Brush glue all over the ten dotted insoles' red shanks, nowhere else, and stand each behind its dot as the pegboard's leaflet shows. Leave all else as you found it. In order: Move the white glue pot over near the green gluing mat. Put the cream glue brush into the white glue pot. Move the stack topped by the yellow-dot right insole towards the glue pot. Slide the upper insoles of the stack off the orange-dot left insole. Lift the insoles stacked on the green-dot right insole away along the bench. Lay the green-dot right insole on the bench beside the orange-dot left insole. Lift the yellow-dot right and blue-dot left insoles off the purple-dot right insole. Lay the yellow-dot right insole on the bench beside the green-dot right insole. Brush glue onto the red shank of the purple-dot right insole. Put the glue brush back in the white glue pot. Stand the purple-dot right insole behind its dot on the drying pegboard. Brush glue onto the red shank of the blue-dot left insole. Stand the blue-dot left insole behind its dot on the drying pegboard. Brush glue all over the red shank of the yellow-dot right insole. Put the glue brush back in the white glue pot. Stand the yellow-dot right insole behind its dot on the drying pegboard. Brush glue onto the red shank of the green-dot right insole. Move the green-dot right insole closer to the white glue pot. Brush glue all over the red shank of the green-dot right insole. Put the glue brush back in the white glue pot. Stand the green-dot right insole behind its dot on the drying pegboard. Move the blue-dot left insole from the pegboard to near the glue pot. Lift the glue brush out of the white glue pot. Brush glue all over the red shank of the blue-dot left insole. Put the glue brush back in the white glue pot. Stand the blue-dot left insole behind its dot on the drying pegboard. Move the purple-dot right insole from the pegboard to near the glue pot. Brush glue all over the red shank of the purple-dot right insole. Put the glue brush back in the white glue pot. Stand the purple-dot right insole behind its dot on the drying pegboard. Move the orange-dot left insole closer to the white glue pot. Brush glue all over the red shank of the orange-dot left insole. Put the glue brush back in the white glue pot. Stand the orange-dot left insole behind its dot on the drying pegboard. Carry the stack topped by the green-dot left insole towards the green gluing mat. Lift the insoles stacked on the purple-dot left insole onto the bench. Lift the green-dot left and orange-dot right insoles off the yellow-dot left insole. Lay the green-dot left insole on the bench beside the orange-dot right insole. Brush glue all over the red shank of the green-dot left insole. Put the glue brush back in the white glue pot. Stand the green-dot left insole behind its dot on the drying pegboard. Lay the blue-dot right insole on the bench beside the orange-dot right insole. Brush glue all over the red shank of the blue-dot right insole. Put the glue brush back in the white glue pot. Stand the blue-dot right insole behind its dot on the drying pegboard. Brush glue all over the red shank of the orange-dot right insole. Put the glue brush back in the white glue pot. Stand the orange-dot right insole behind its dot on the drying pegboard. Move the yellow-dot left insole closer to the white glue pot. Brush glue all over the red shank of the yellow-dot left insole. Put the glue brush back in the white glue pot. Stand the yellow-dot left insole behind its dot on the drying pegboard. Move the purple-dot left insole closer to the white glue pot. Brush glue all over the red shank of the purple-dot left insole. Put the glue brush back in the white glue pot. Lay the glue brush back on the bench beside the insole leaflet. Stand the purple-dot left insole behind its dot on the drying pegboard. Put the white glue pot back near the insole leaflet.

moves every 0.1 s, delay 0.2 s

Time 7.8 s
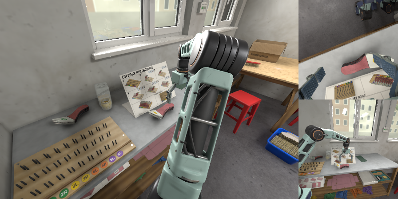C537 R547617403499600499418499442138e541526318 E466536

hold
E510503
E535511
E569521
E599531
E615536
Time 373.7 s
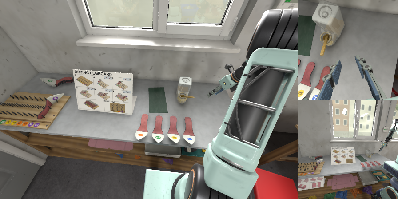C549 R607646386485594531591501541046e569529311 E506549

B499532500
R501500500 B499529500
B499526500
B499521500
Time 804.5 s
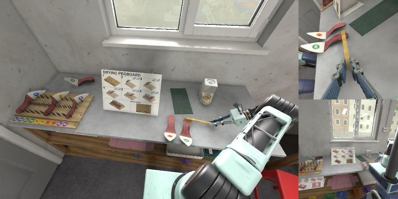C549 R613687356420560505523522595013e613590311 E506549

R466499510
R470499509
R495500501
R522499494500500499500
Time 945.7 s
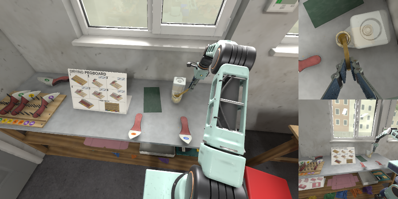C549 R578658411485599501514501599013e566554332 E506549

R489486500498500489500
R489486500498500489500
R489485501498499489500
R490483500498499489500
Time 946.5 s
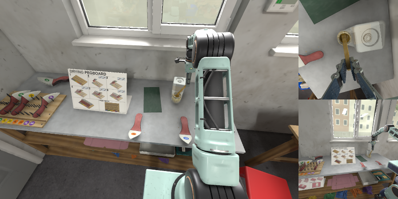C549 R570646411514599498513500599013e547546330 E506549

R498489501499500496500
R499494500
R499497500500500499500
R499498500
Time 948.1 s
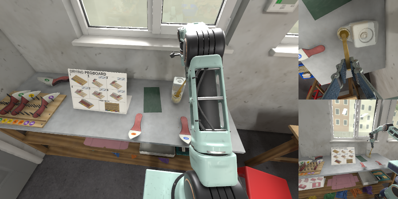C549 R567634411527596496513500599013e540544329 E506549

hold
R499498500
R499498501
R499497501500500499500
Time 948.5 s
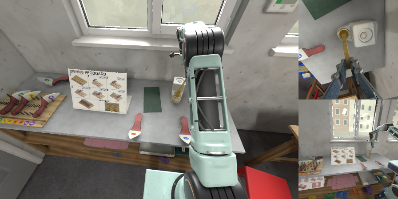C549 R567633411528596496513500599013e540543329 E506549

R499498500
R499498500
R499498500
R499497500500500499500
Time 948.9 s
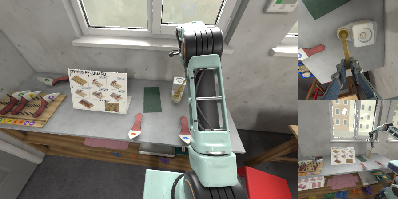C549 R566632411529596497513500599013e539543329 E506549

R499497500
R499498500
R499498500
R499498500499500499500
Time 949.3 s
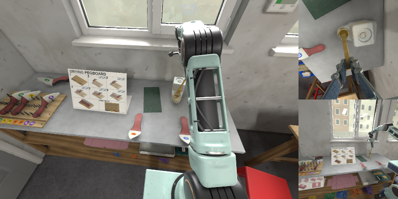C549 R566631411530595496513500599013e538543328 E506549

R499498500
R499498501
R499497500
R499496500500500499500
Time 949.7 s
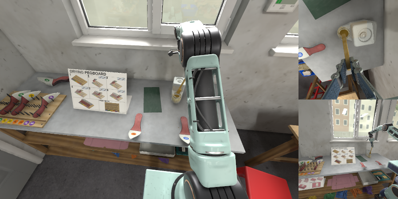C549 R566631411530595496513500599013e538544329 E506549

R500495498500500500500
R505496490501500506500
R511500481501500512500
R516507474501500516500
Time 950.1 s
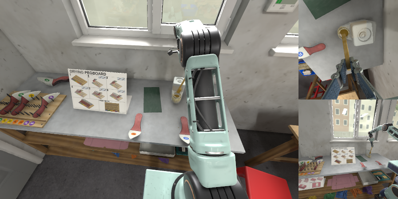C549 R565629411531595496513500599013e538543328 E506549

R517514472501499518500
R518518471502499519500
R517519471502499519500
R517521471502499519500
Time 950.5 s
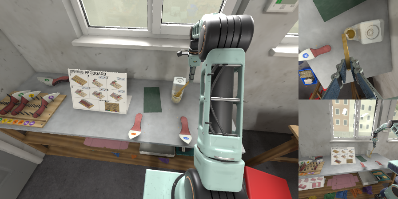C549 R571632401510599497512501599013e549534321 E506549

R518523471502500519500
R518524470502500519500
R517525470502499519500
R518527470502499519500
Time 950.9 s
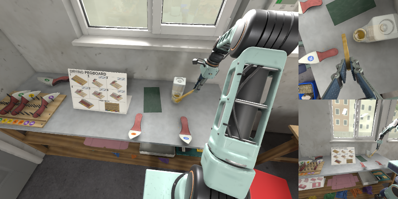C549 R579641388481598501511502599013e566531315 E506549

R518528471502499519500
R517529471502499518500
R518531471502499518500
R518533470502500519500
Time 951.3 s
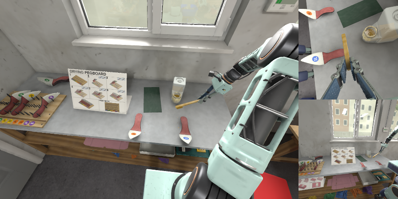C549 R586651377457590503510502600013e585538311 E506549

R518534471502500519500
R518535471503500518500
R517536471503500517500e538557485
R513529478502500513500e527549488
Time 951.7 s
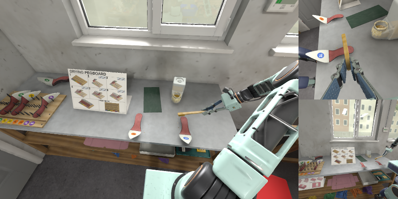C549 R594664364433574505509502600013e604556308 E506549

R508520486501499508500e515535493
R503510493500500503500
R501503498500500501500
R500500500
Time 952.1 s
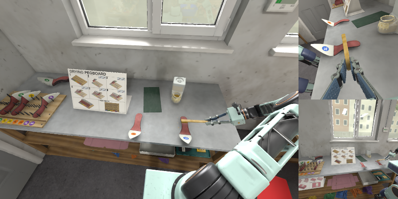C549 R601678353417556506508500600013e616577304 E506549

hold
hold
hold
R499502494503500499500
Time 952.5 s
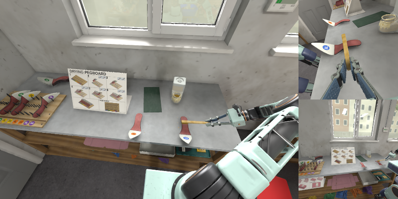C549 R601679353417555506508500600013e617578303 E506549

R498505486507500499500
R497509477512501499500
R496511473514501499500
R497509475512500499500
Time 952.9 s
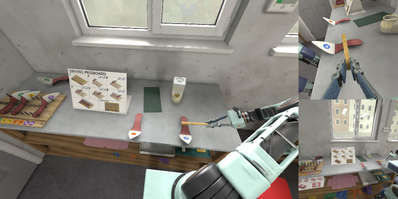C549 R601680350417555509508495600013e618576301 E506549

R498507482509499499500
R499509492
R498512498
R488509501
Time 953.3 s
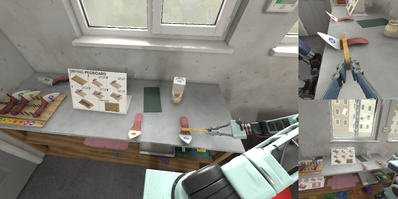C549 R599684340418554520508477597013e623573290 E506549

R480504502
R486501501500501499500
R499500500500501498500
R512500498
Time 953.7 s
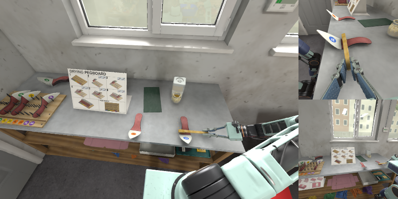C549 R596688340418553520508476597013e623575291 E506549

R521500497
R525500497
R523500498
R503499500
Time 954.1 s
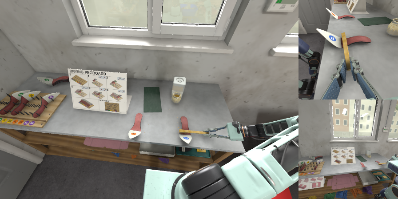C549 R598688339419555521508476597013e624575290 E506549

R483498502
R473499504
R475501503
R486501501
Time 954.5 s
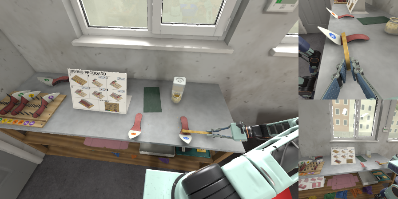C549 R600688339419555521508476597013e624575290 E506549

R498500500500500499500
R512500499
R521500497
R525501497500500500500
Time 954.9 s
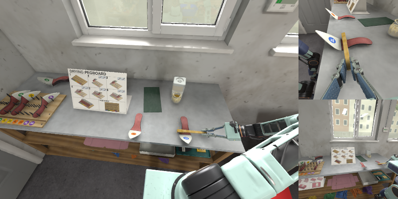C549 R594688340419556521508476597013e623573291 E506549

R523500498
R505499500
R483498501
R473499503
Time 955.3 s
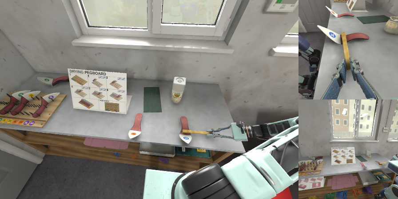C549 R604688339420556521508476597013e624576290 E506549

R474501503
R485502502500500500500
R498501500500500499500
R512500498
